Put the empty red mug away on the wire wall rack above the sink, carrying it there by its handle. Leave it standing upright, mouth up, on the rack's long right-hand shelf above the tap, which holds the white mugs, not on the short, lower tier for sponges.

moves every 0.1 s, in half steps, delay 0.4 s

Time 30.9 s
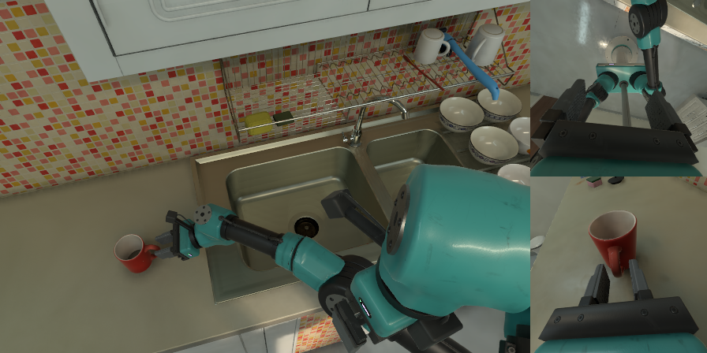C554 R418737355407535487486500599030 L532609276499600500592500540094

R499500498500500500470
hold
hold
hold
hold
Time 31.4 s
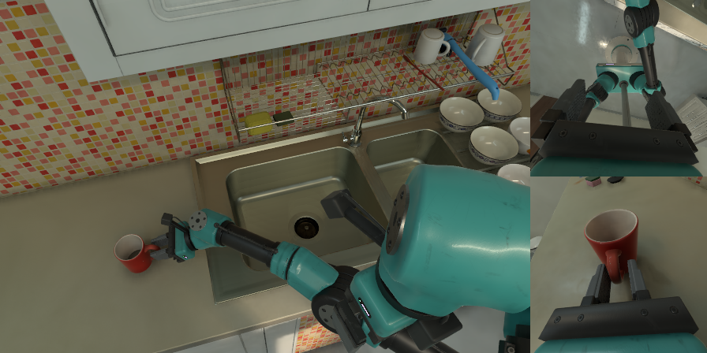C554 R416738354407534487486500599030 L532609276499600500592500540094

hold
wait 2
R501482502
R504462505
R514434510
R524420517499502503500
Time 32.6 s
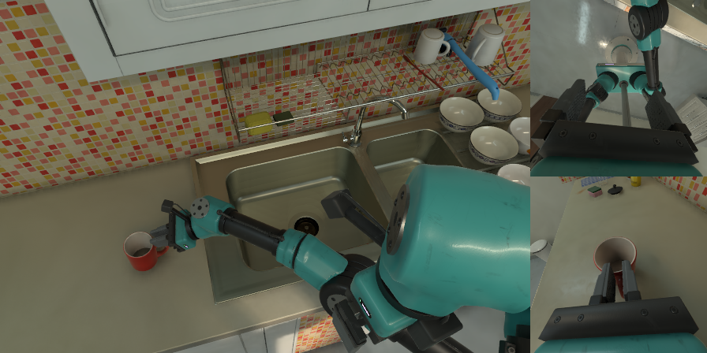C554 R422721358407534489488500599012 L532610276500600500592500540094

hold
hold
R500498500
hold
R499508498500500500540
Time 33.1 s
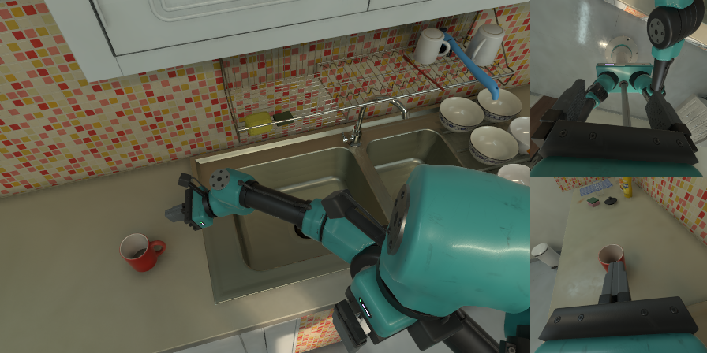C554 R433707363406534491491500600000 L532609276499600500592500540094

R496522493500500500540
R490540488500498500540
R487554485500496500540
R486566481500496500540
R483568480500496500540
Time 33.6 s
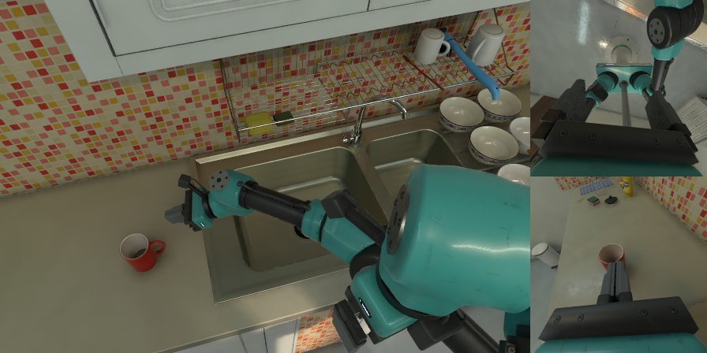C554 R432709362406534491491500600009 L532609276499600500592500540094

R481568479
R481562481500498500500
R481552485
R482538491
R486520494
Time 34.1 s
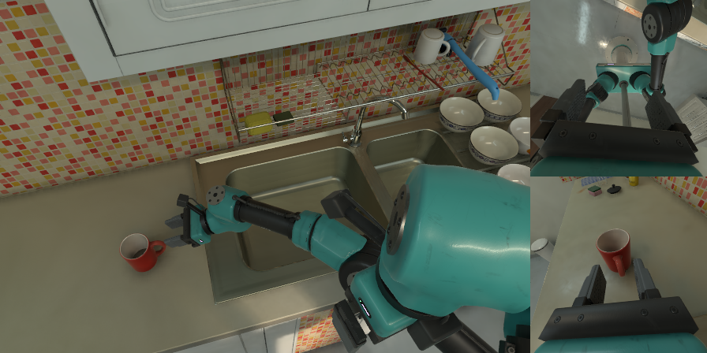C554 R428726357407534488487500599054 L532609276499600500592500540094

R493508498
R497502499
hold
hold
R491508499
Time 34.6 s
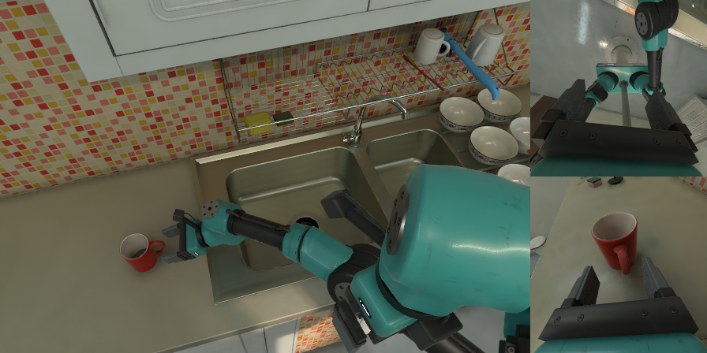C554 R424735355407534488487500599067 L532609276499600500592500540094

R480516496
R477518495
R482510497
R491506499
hold
hold
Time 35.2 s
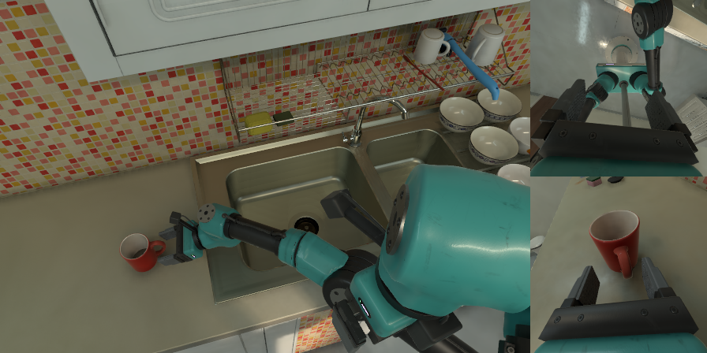C554 R421738354407534487487500599067 L532609276499600500592500540094

R500498500500500500460
R500500500500500500460
R500500500500500500460
R500500500500500500460
R500500500500500500460
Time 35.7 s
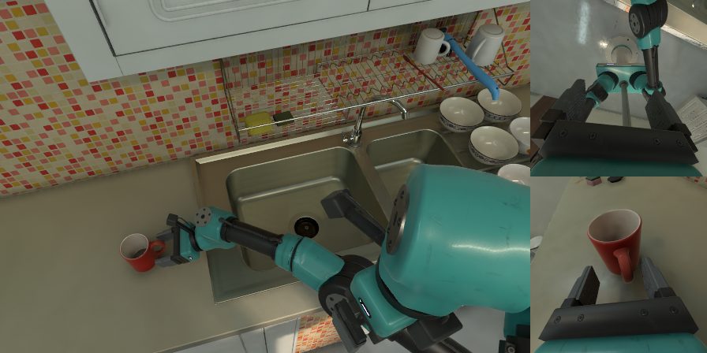C554 R420738354407534488487500599063 L532609276499600500592500540094

R500500500500500500464
hold
hold
hold
hold
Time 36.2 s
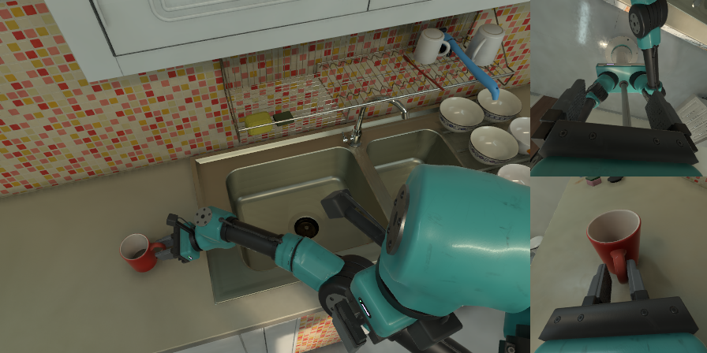C554 R420738354407534488487500599018 L532609276499600500592500540094

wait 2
R501482502
R504458505
R514430510
R528416516499502503500
R545406524499506503500
R557410528501506502500
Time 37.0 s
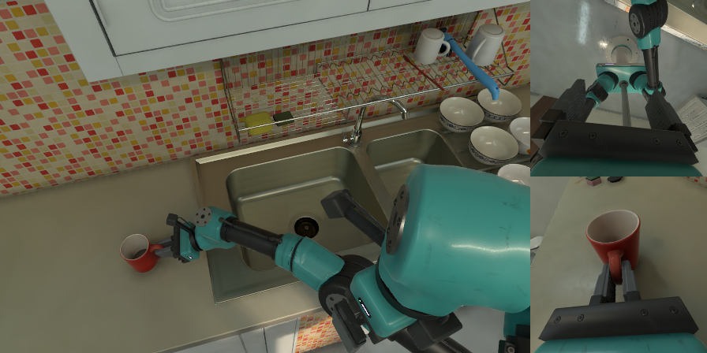C554 R420734354407535488487500599014 L532609276499600500592500540094

R565412532501508502500
R568418531500508500500
R572420528500508500500
R575420527499510503500
R577422526499510503500
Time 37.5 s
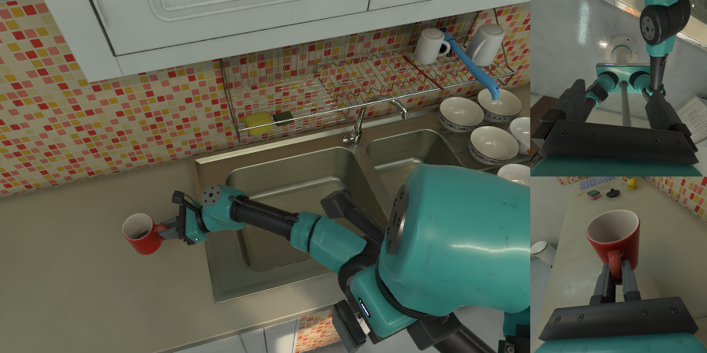C554 R431713360406534491491500600014 L532610276500600500592500540094

R579424525500510500500
R581428525500510500500
R581430525501510502500
R584432526501510502500
R588432525501510502500
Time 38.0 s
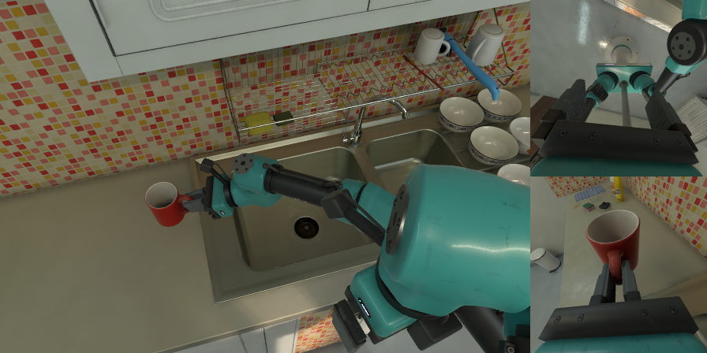C554 R452692368406534500500500600014 L532610276500600500592500540094

R588436527500510500500
R588438525500510500500
R588440525501512502500
R591438528501512502500
R589442531500512500500
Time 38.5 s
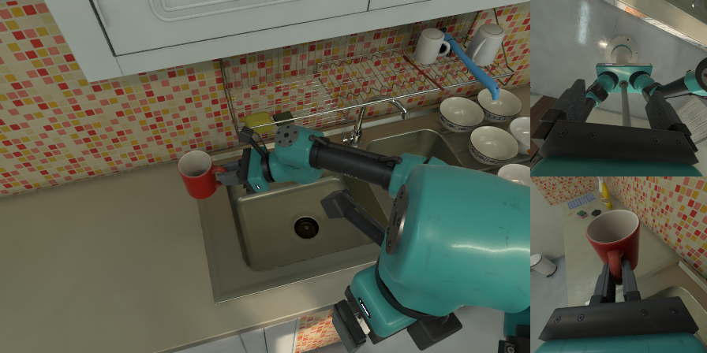C554 R475673375407534509510500599014 L532609276500600500592500540094

R592446534501514502500
R592452540501516502500
R592458545500516500500
R594466552500518500500
R594474558501520502500
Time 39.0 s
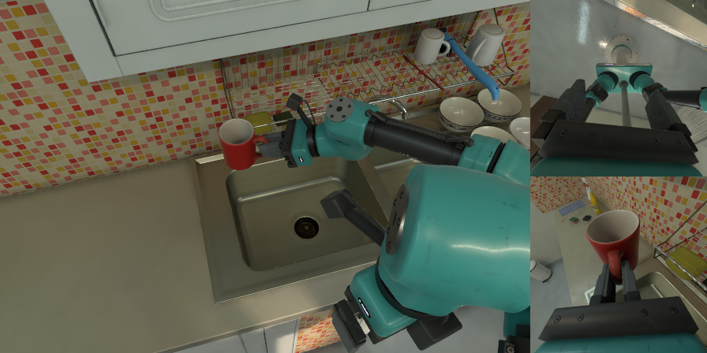C554 R500657383408535520521500598014 L532609276500600500592500540094

R591484563501522502500
R591490568501522502500
R587494571501522502500
R586496574501522502500
R586496574501524502500
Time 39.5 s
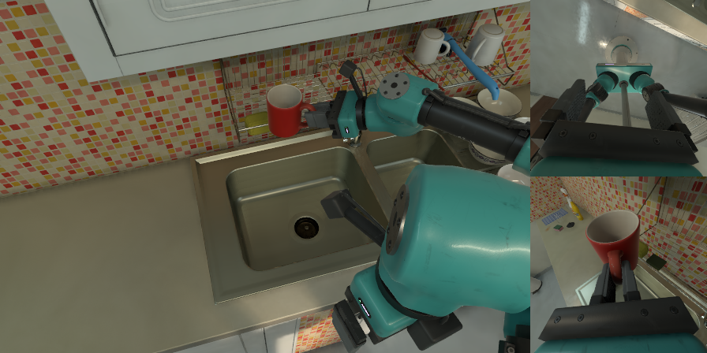C554 R526648397413535536538500593014 L532610276500600500592500540094

R586496574500524500500
R586500574500522500500
R587504575503522501500
R588512573503524501500
R586518567501522502500
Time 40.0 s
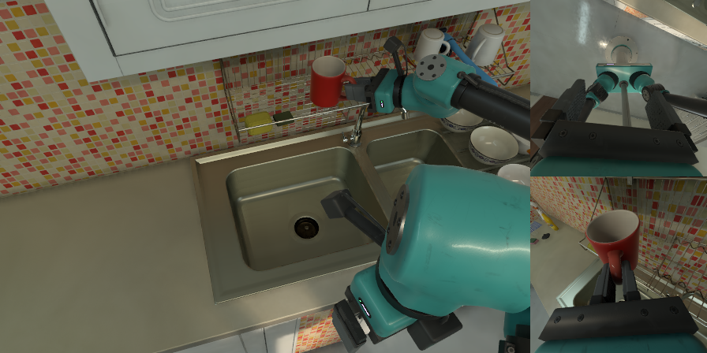C554 R550647417423535553557500582014 L532610276499600500592500540094

R579530563500520500500
R566536555502516499500
R539536538503510501500
R516532524501506502500
R501518510
